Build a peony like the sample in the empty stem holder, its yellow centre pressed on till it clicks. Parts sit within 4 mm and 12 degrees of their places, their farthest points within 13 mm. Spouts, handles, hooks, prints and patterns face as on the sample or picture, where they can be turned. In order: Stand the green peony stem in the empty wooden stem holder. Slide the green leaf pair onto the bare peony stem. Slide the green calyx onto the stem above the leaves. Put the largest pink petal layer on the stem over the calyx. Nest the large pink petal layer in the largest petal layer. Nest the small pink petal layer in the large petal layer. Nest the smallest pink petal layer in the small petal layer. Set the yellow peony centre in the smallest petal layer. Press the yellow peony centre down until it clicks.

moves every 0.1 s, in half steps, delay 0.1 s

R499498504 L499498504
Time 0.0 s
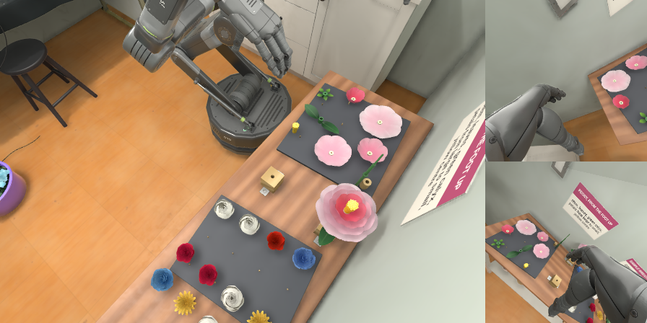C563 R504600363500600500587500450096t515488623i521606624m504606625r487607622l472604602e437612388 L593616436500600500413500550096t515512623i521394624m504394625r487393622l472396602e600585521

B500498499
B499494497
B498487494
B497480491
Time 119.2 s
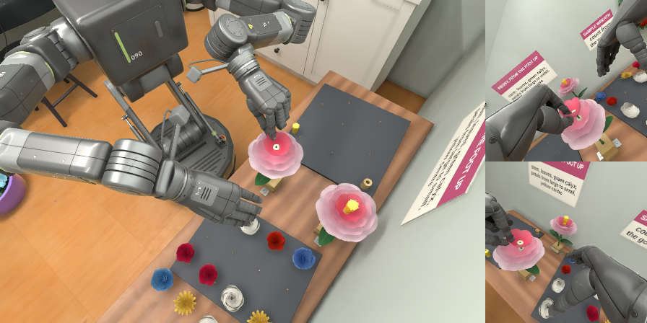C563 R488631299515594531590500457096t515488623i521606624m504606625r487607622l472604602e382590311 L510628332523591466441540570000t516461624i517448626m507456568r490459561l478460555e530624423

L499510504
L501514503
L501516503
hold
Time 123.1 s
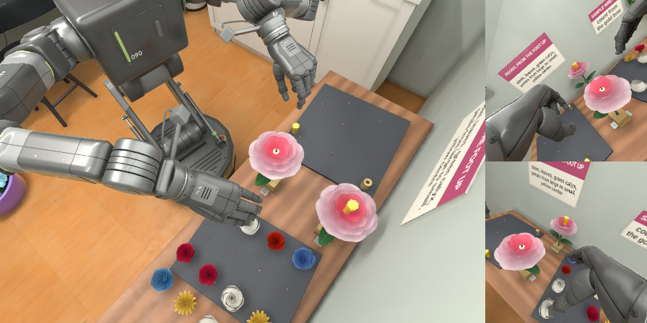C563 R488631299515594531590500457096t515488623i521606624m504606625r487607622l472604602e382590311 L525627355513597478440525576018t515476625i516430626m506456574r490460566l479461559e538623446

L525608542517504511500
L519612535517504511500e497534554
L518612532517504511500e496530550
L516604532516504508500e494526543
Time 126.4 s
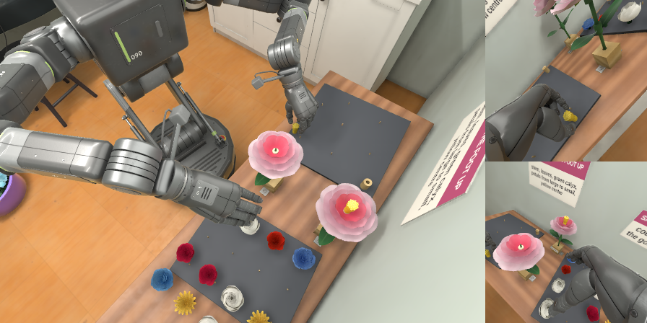C563 R488631299515594531590500457096t515488623i521606624m504606625r487607622l472604602e382590311 L533675369500600500443500582018t515476625i515430626m506456574r490460566l479461559e536640467

Lt500494500i500506500
Lt500495500i501507500
Lt500495500i501507500
Lt500499499i500503499
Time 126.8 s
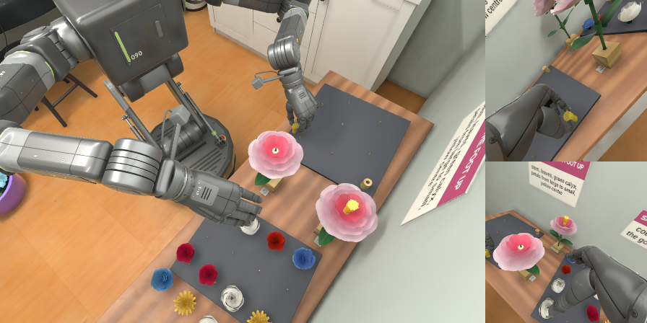C563 R488631299515594531590500457096t515488623i521606624m504606625r487607622l472604602e382590311 L533675369500600500443500582008t515470625i515437626m506456574r490460566l479461559e536639467

Lt501495498i501506498m500500499
Lt501490497i501509497m500500497r500500497l500499498
Lt502486496i502511496l501500497
Lm500500497r500500497l501500497
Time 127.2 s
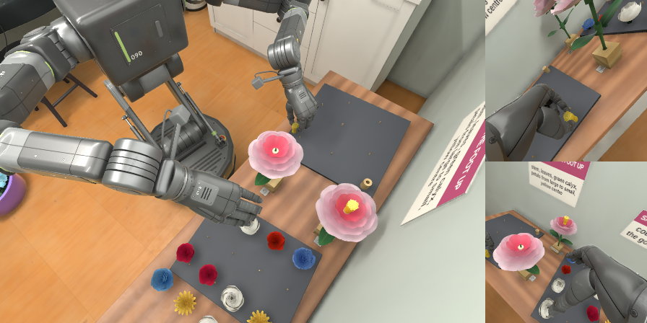C563 R488631299515594531590500457096t515488623i521606624m504606625r487607622l472604602e382590311 L533675369500600500443500582007t515469624i515439626m506456573r490460564l479461558e536639467

Lm500500497r500500497l501499498
Lt501488497i501511497m500500497r500500497l501500498
Lm500500497r500500497l500500498
hold
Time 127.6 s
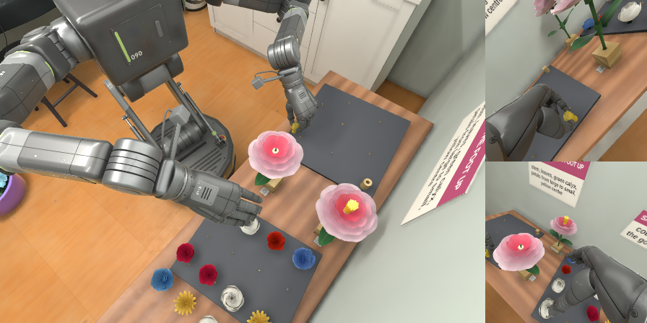C563 R488631299515594531590500457096t515488623i521606624m504606625r487607622l472604602e382590311 L533675369500600500443500582006t515468624i515439626m506456569r490460561l479460555e536639467

L500492500i502512496m500500497r500499497l500500498
L500482500
L498466499m500500497l500499498
L496452500
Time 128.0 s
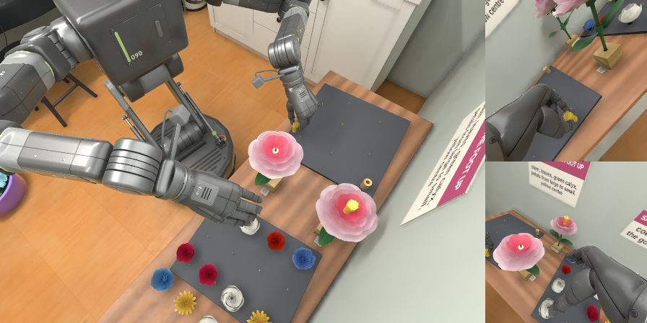C563 R488631299515594531590500457096t515488623i521606624m504606625r487607622l472604602e382590311 L533674369500600500443500582006t515469624i516439626m506456566r491459558l479460553e536639467

L494432493500502500500m500499497r499499499
L490412481500504500500e510466461
L484396468500508500500r499499499l500499499e510458444
L479388460500510500500
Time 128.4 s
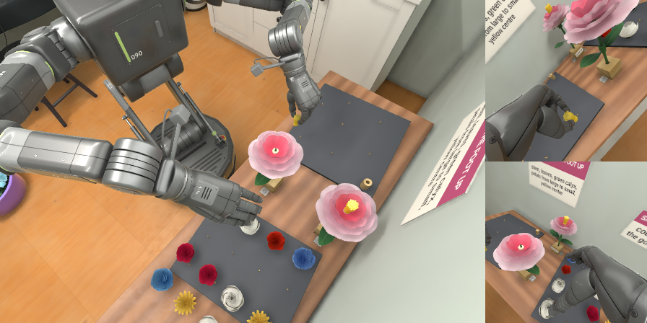C563 R488631299515594531590500457096t515488623i521606624m504606625r487607622l472604602e382590311 L532660367500600500445500583007t515469624i516439625m506455563r490458557l478459552e537635463

L476384457500510500500
L476384457500512500500
L476384457500512500500
L478384457500512500500
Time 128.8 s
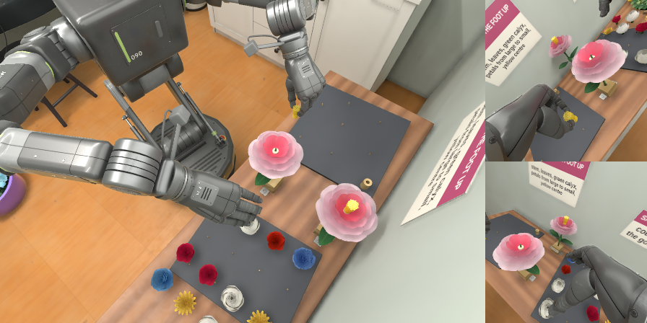C563 R488631299515594531590500457096t515488623i521606624m504606625r487607622l472604602e382590311 L528639359500600500451500587007t515469624i516439625m506455563r490458556l478459551e538627450

L473392451500512500500
L468400439500512500500
L459426422500512500500
L452456407500512500500e461458410
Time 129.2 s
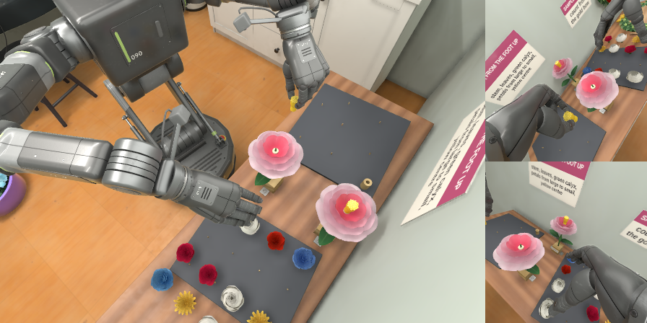C563 R488631299515594531590500457096t515488623i521606624m504606625r487607622l472604602e382590311 L523619348500600500458500591007t515469624i516439625m506455563r490458556l478459551e536616435

L450492400500512500500e458476418
L453514405498512499500
L464530426498508499500
L479538460
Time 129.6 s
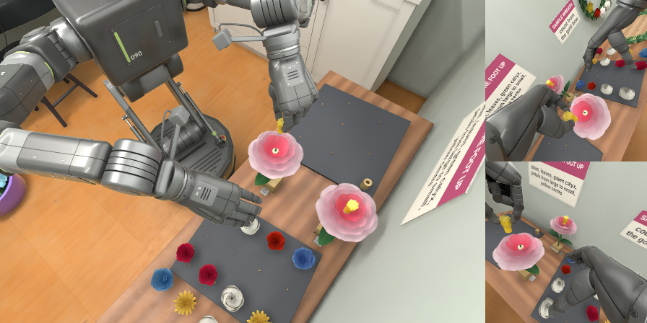C563 R488631298515594531590500457096t515488623i521606624m504606625r487607622l472604602e382590311 L514618330499600501465499594007t515469624i516439625m506455563r490458556l478459551e528610419

L492534486
L499518502
hold
hold
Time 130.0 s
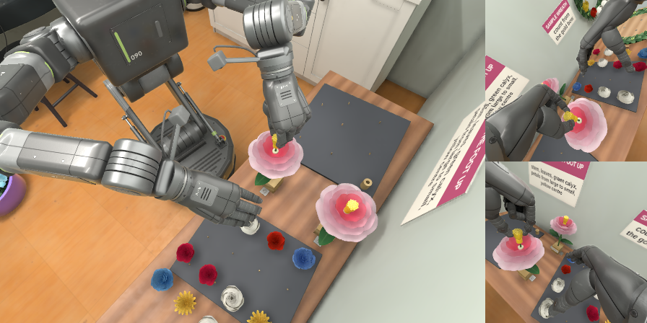C563 R488631299515594531590500457096t515488623i521606624m504606625r487607622l472604602e382590311 L512624326500600500466500594007t515469624i516439625m506455563r490458556l478459551e526613415

L499498502
hold
hold
hold
L500498504
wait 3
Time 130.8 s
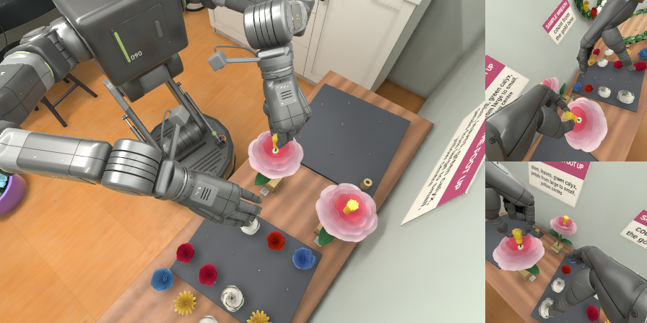C563 R488631299515594531590500457096t515488623i521606624m504606625r487607622l472604602e382590311 L512624326500600500466500594007t515469624i516439625m506455563r490458556l478459551e526613416

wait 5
L501500503499500502500
L502504501498500506500
L504506501498500510500
L504506501
L501506503498500506500
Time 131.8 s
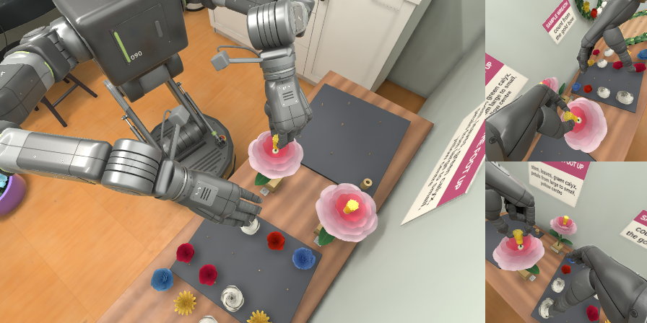C563 R488631299515594531590500457096t515488623i521606624m504606625r487607622l472604602e382590311 L513625326496600499466499594007t515469624i516439625m506455563r490458556l478459551e527614416

L499506502
L499506502
L501504503
L501506503
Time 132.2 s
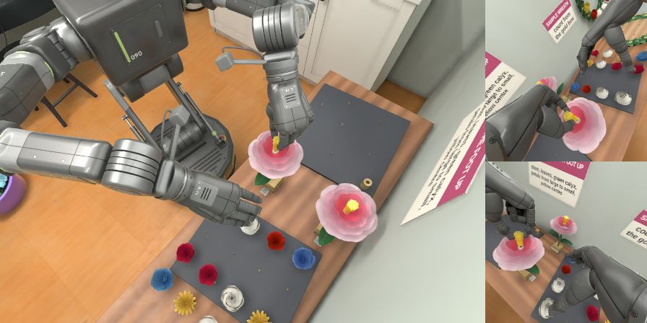C563 R488631299515594531590500457096t515488623i521606624m504606625r487607622l472604602e382590311 L513626326494600499466499594007t515469624i516439625m506455563r490458556l478459551e527616417

L501506503
L499508502
L499506502
L499506502
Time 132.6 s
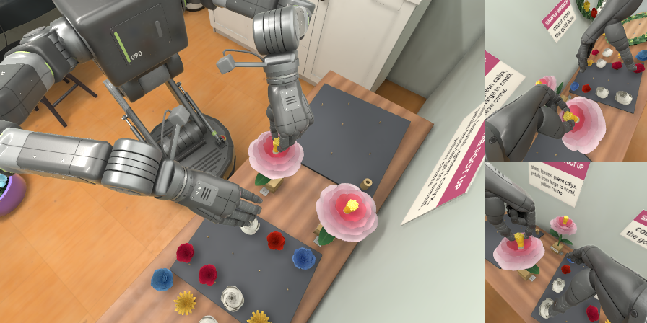C563 R488631299515594531590500457096t515488623i521606624m504606625r487607622l472604602e382590311 L513628326494600499466499594007t515469624i516439625m506455563r490458556l478459551e527617417

L499506502
L499506502
L499498502
hold
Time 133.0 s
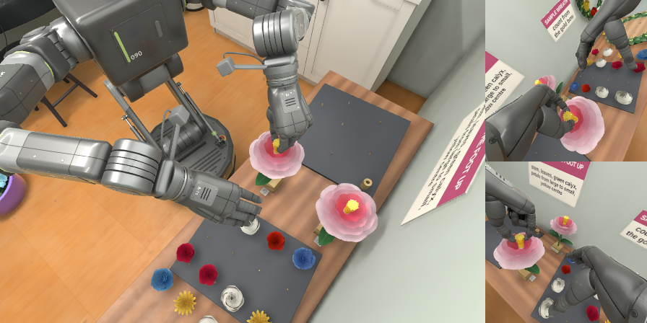C563 R488631299515594531590500457096t515488623i521606624m504606625r487607622l472604602e382590311 L513629326494600498466500594007t515469624i516439625m506455563r490458556l478459551e527617417

hold
hold
hold
hold
Lt502490497i501509497r500499500
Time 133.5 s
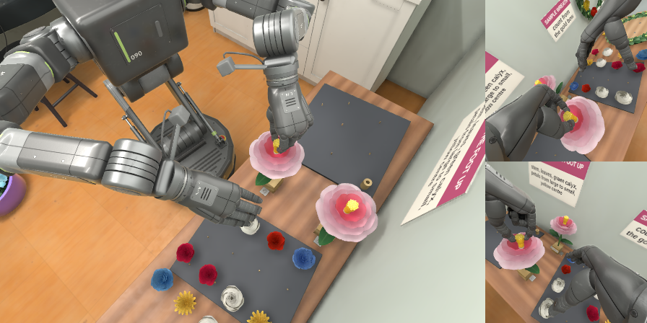C563 R488631299515594531590500457096t515488623i521606624m504606625r487607622l472604602e382590311 L513629326494600499466499594007t515469624i516439625m506455563r490458556l478459551e527617417

Lt501496499i501504499
Lt500501500i500499500r500501500
Lr500501500
Lt500502500i500499500
Lt500502500i500498500
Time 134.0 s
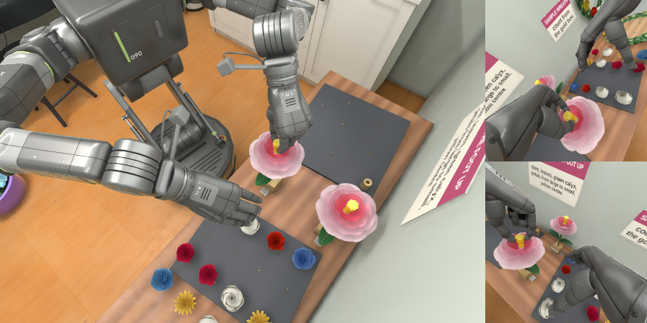C563 R488631299515594531590500457096t515488623i521606624m504606625r487607622l472604602e382590311 L513629326494600499466499594010t515471624i516437626m506455563r490458556l478459551e527617417

hold
Lm500500501r500500501l500500501
Lt500499500m500501505r500500503l500500503
Lm500501504r500501503l500501503
L499496502m500501507r500501506l501502505
L499488502501500496500m500500504r500501505l501501503
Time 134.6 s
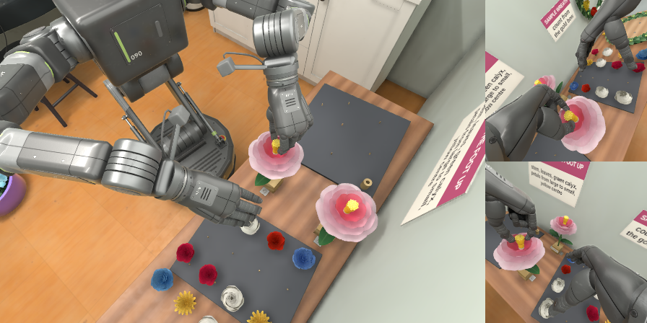C563 R488631299515594531590500457096t515488623i521606624m504606625r487607622l472604602e382590311 L513629326494600499466499594011t515471624i516435626m506456566r490459559l478459553e527617417

L499480502502500494500m500499504r500500504l500500503
L497474501503500493500m500500502r500500502l500500502
L497474501501500492500m500500502r500500502
L497480501500500494500m500500502r500500502l501500501
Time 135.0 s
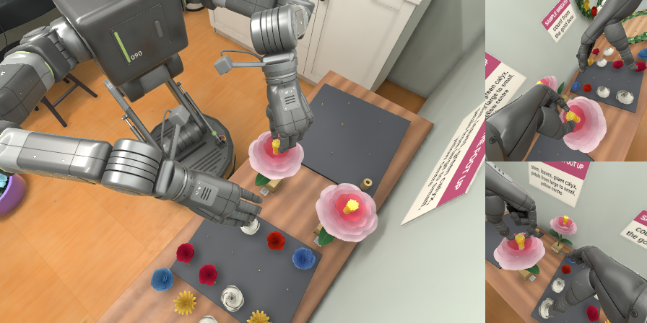C563 R488631299515594531590500457096t515488623i521606624m504606625r487607622l472604602e382590311 L513626326497600500466499594010t515471624i516435626m507456571r490460564l478460558e527615416

L499490502501500496500m500500502l501500501
hold
Ll500501501
hold
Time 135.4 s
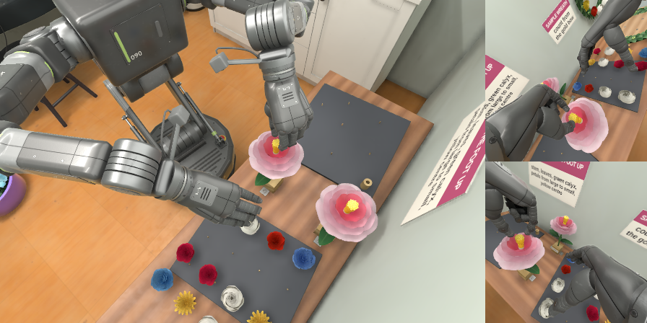C563 R488631299515594531590500457096t515488623i521606624m504606625r487607622l472604602e382590311 L513624326500600501466499594010t515471624i516435626m507456573r490460566l479460559e526613415

Lt500499500i500502500m500500501
Lt500495500i500506500
Lt500495500
Lt500495500i500506500
Lt500495500i501506500
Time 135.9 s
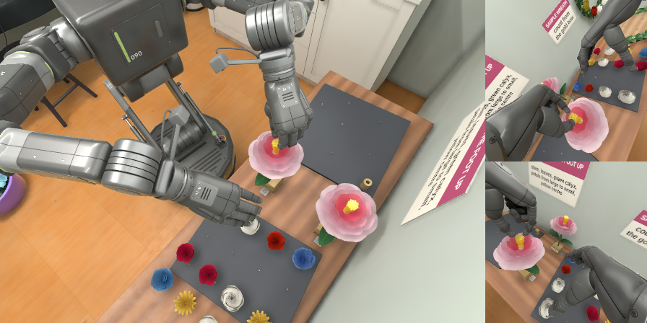C563 R488631299515594531590500457096t515488623i521606624m504606625r487607622l472604602e382590311 L513624326500600501466499594004t515467624i516440626m507456574r490460566l478461560e526613415

Lt500495500i501506500
Lt500495500i501506499
Lt500495500
hold
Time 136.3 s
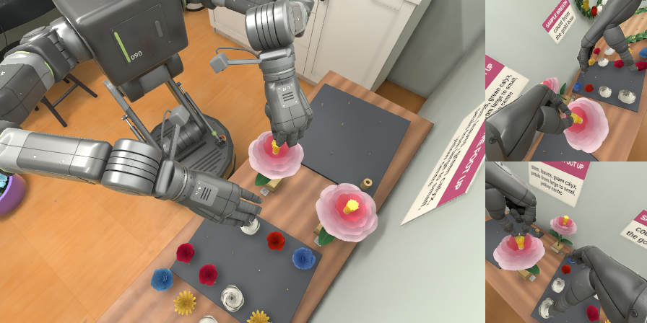C563 R488631299515594531590500457096t515488623i521606624m504606625r487607622l472604602e382590311 L513624326500600501466499594000t515462625i517447626m507456574r490460566l478461560e526613415

Lt501495498i501506498m500500499r500500499l501500499
Lt500493497i501509497m500500497r500500497l501500497
Lt500496498i501506498
Li501505499m500500497r500500497l500500498
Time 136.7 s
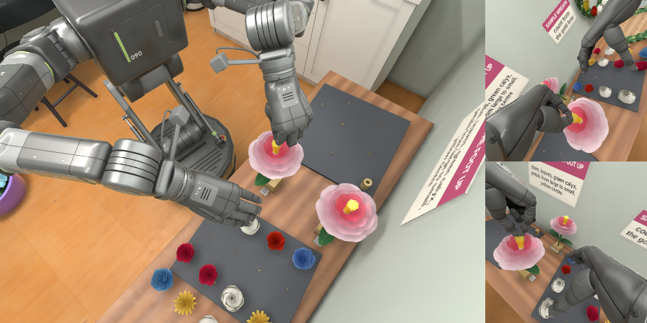C563 R488631299515594531590500457096t515488623i521606624m504606625r487607622l472604602e382590311 L513624326500600501466499594000t515460624i517449625m507456572r490460564l479461558e526613415

L499500502m500500497r500499498l500499498
L499506502m500500497r500499498
L499512502t501496499
L499514504
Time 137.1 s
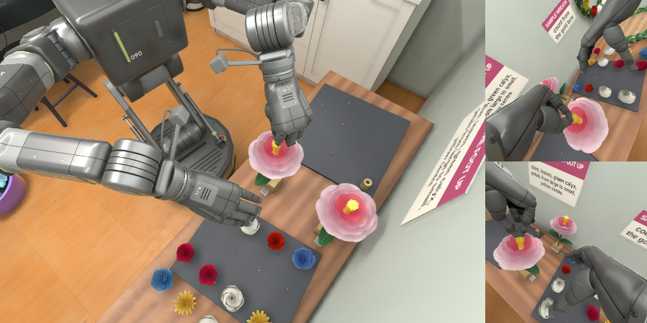C563 R488631299515594531590500457096t515488623i521606624m504606625r487607622l472604602e382590311 L513625326500600501466499594000t515460624i517450625m507456569r490459561l479460555e526613415

L499516504t501493498i501506498
L501520503500500500500t501492498i501507498r500500499
L502520501m500500499l500500499
hold
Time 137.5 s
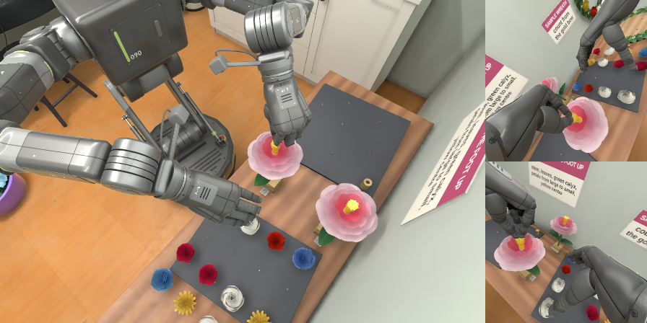C563 R488631299515594531590500457096t515488623i521606624m504606625r487607622l472604602e382590311 L513625326500600499466500594000t515461624i517450625m507456568r490459561l479460555e526614415

L501520503
Lr500499499
hold
hold
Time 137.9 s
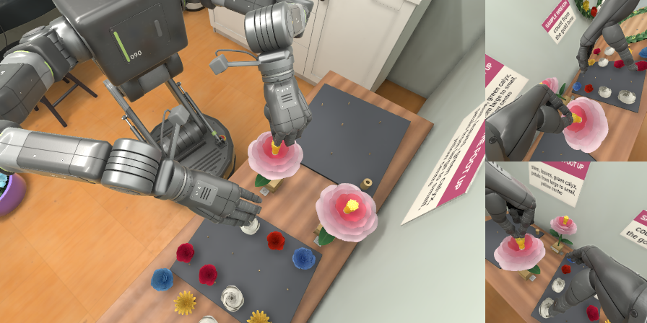C563 R488631299515594531590500457096t515488623i521606624m504606625r487607622l472604602e382590311 L513625326500600499466501594000t515460625i517450625m507456568r490459560l478460554e526614415

L501514503
L501506503
L501498503
L500492504
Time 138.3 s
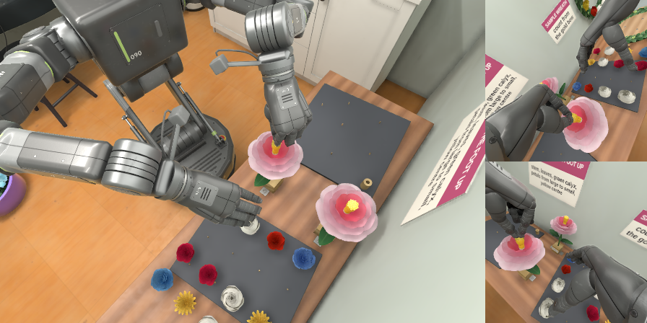C563 R488631299515594531590500457096t515488623i521606624m504606625r487607622l472604602e382590311 L513625326500600500466500594000t515461625i517450625m507456568r490458560l478460554e526614415

L499490504
Lt501495499i500501500m500500501r500501501l501500501
L499492504m500500503r500501503l501500502
Lt501493498i500502499m500500504r500501503l500500503
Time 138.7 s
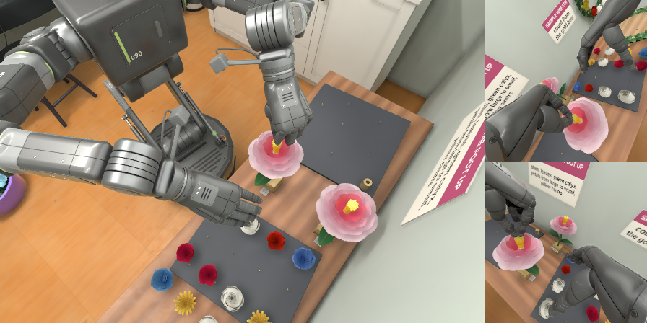C563 R488631299515594531590500457096t515488623i521606624m504606625r487607622l472604602e382590311 L513624326500600500466499594000t515461625i517450625m507456568r490459560l479460555e526614415

Lt501489497i501508497m500500502l500500501
Lt501493498i501504499m500500499r500500499
Lt501494499i500501500r500500499
Lt501502499i499494501m500500501r500500501l500500501
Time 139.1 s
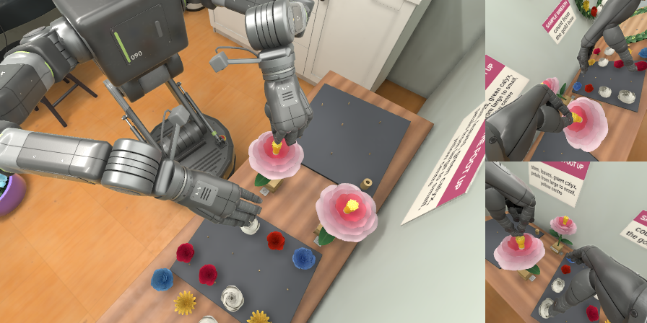C563 R488631299515594531590500457096t515488623i521606624m504606625r487607622l472604602e382590311 L513624326500600500466500594000t515461625i517450625m507456570r490459562l479460556e526613415

Lt501510500i498483502m500500504l500500502
Lt500513500i498482501r500501503
Li498484500r500500502l500500502
Li500494498r500500502
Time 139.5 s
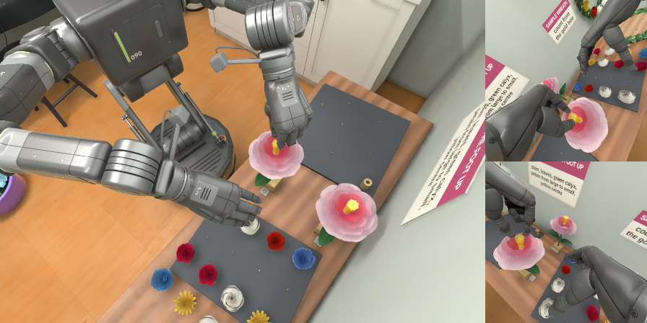C563 R488631299515594531590500457096t515488623i521606624m504606625r487607622l472604602e382590311 L513624326500600500466500594009t515470625i515435628m507456573r490460564l478460558e526613415

Lt500502499i500499498
hold
Ll501501500
hold
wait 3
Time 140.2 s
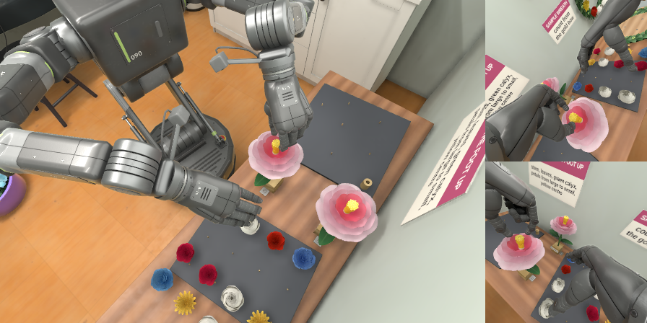C563 R488631299515594531590500457096t515488623i521606624m504606625r487607622l472604602e382590311 L513624326500600500466500594014t515474624i515433625m507456574r490460566l479461559e526613415

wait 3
L499502502
L499510502
L499518502
L500520504
L500516504
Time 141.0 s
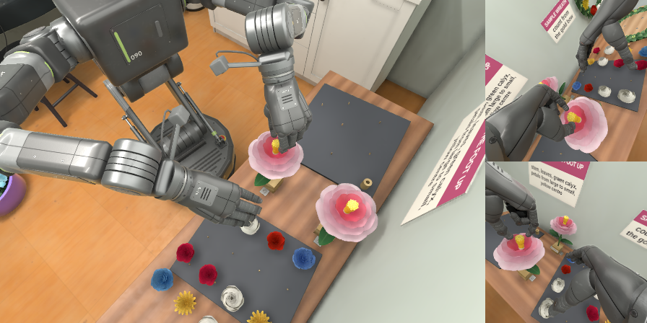C563 R488631299515594531590500457096t515488623i521606624m504606625r487607622l472604602e382590311 L513626326500600500466500594014t515474624i515433625m507456574r490460566l479461559e526614415

hold
L497500501
hold
hold
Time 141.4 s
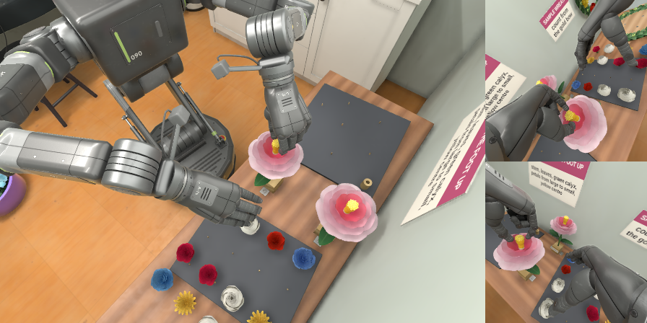C563 R488631299515594531590500457096t515488623i521606624m504606625r487607622l472604602e382590311 L513628326500600500466500594014t515474624i515433625m507456574r490460566l479461559e527616416

Lt500498500i500502500
Lt500496500i500504500
hold
Lt500496500i500504500
Lt500497500i500504500
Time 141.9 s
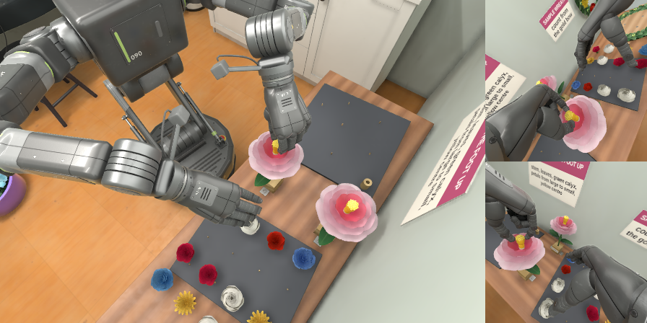C563 R488631299515594531590500457096t515488623i521606624m504606625r487607622l472604602e382590311 L513628326500600500466500594009t515470624i515436625m507456574r490460566l479461559e526616416

Lt500499500i500502500
Lt500498499i500503499
Lt501493498i501507498m500500498r500500498l500499498
Lt501489497i502510497m500500497r500500497l500500497
Lm500500497l501500497
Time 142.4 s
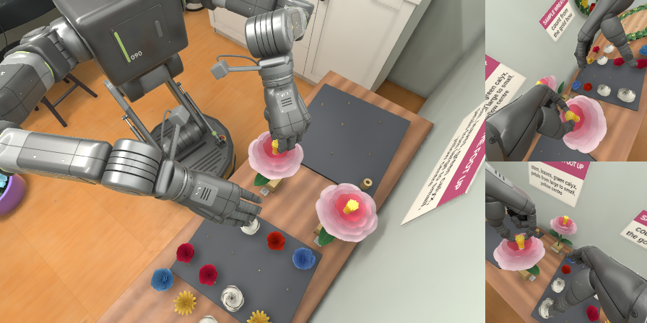C563 R488631299515594531590500457096t515488623i521606624m504606625r487607622l472604602e382590311 L513628326500600500466500594007t515469624i515438625m507456573r490460565l479461558e526616416

Lt501489497i502510497m500500497r500500497l501500497
Li501510497m500500497r500500497
Lm500500497l500500498
Lm500500497r499500497l500500498
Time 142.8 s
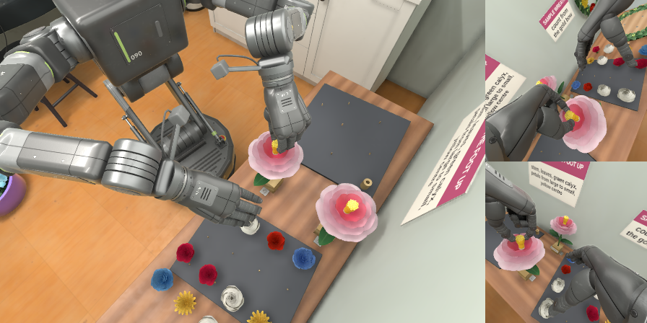C563 R488631299515594531590500457096t515488623i521606624m504606625r487607622l472604602e382590311 L513628326500600500466500594006t515468624i516439625m507456569r491460561l479461555e526616416

hold
Lm500500497r500499497l500499498
L501494503
L499492502m500500497
L499492502m500499498r499499499l500499499
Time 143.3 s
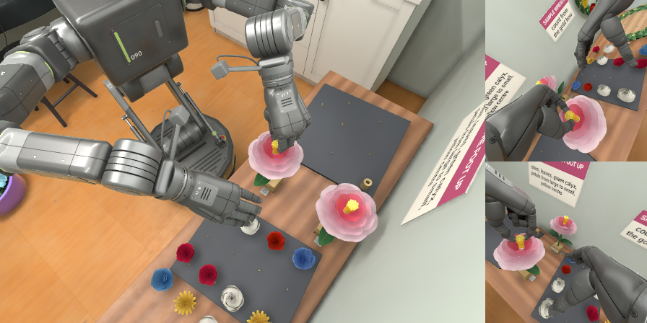C563 R488631299515594531590500457096t515488623i521606624m504606625r487607622l472604602e382590311 L513628326500600500466500594006t515468624i515439625m507456565r490459557l479460552e526616416

hold
hold
Lr500498499l500499499
L499500502
L499504502
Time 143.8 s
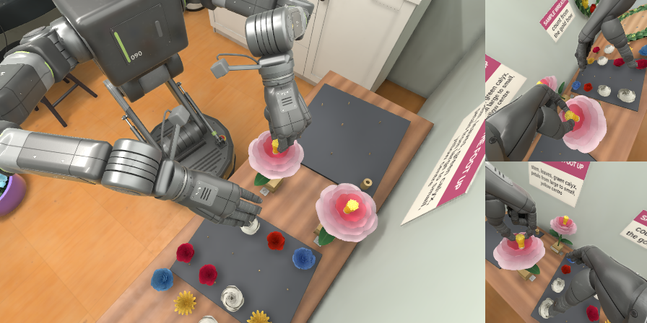C563 R488631299515594531590500457096t515488623i521606624m504606625r487607622l472604602e382590311 L513627326500600500466500594007t515468624i515439625m507455563r490458556l478458551e526616416

L499508504
L500508504
L499498502
hold
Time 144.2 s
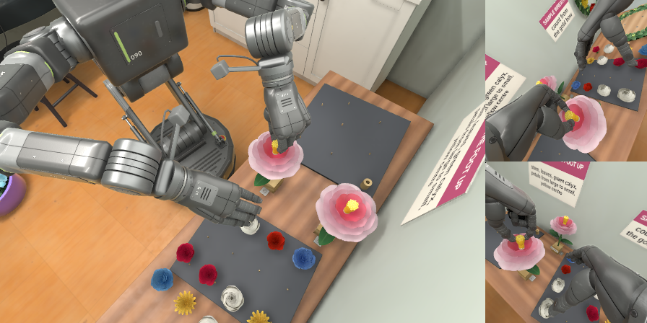C563 R488631299515594531590500457096t515488623i521606624m504606625r487607622l472604602e382590311 L513628326500600500466500594006t515468624i515439625m507455563r490457556l478458550e527616416

L499498502
hold
hold
hold
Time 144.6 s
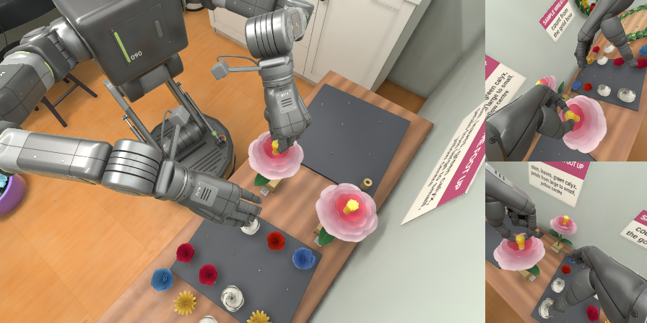C563 R488631299515594531590500457096t515488623i521606624m504606625r487607622l472604602e382590311 L513628326500600500466500594006t515468624i515439625m507455563r490457556l478458550e526616416

Lt501490498
Lt501495499i501505499
Lt500500499i500499500
Lt500501500
Lt500502500i500499500
Lt500502500i500498500
Lt500503500i500497500
Li500497500m500500501
Li500497500m500501505r500501502l500501501
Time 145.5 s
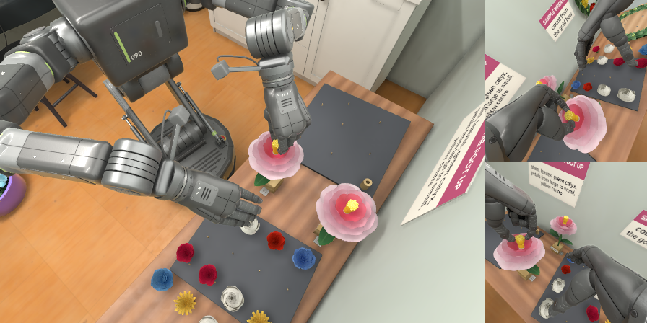C563 R488631299515594531590500457096t515488623i521606624m504606625r487607622l472604602e382590311 L513628326500600500466499594011t515472624i515435625m507455563r490457556l478458550e526616416

Lt500501500m500502507r500502506l501502505
Lt500501500m499501507r500501504l501503505
Lm499500503r500503504l501501506
Lm500500502r500502504
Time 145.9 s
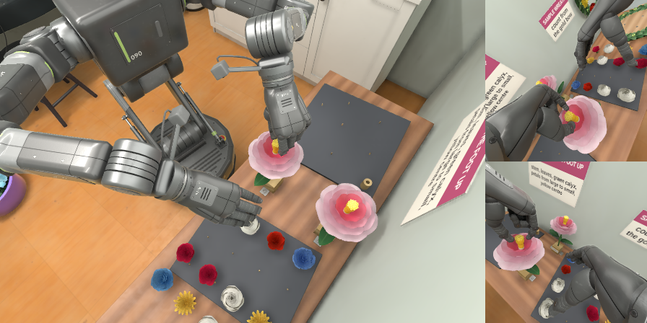C563 R488631299515594531590500457096t515488623i521606624m504606625r487607622l472604602e382590311 L513628326500600500466500594014t515473624i515432625m507457570r490459560l479460555e526616416

L499486502m500500502
L500468504l500500502
L505450521m500500502r500499502
L512446547m500500502
